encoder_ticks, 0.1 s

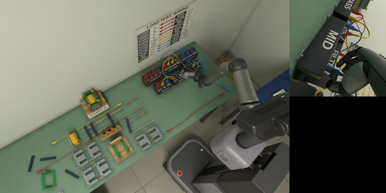R joints 108 34 3 96 -44 60 -70, 581 -280 59, 81 -38 -44, 49 86 15, 9, tips 15 24 90, 14 55 92, 5 37 62, -8 33 55. Torso joints 796. Base. Camera 224 442 1329, 28 -28 -92, -68 -73 1
3272,2437,2083,3144,1542,2730,1253,9,15,24,90,14,55,92,5,37,62,-8,33,55,796,0,0,2048

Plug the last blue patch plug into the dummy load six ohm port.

3371,2452,2051,3242,1552,2722,1218,9,15,25,91,14,54,92,5,37,63,-8,34,55,795,0,0,2048
